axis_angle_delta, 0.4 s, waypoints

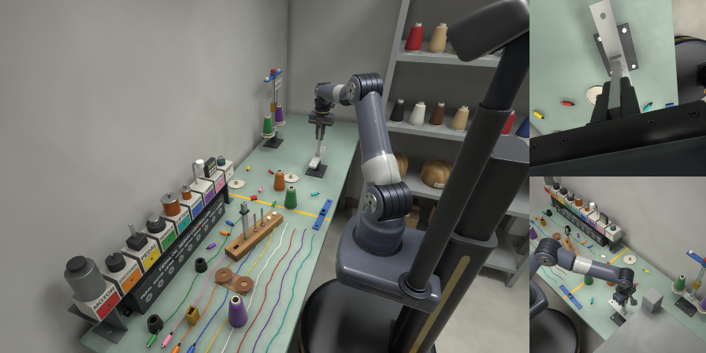R 389 -457 194, 0 1 -100, -100 1 0, 12. Base. Camera 125 785 830, 34 -75 -57, -92 -40 -2

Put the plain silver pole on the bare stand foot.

position: 0.1 0.0 -1.0; rotation: -0.34 0.94 -0.02 0.3; gripper: 0.0
base: 0.0 -0.1 0.0
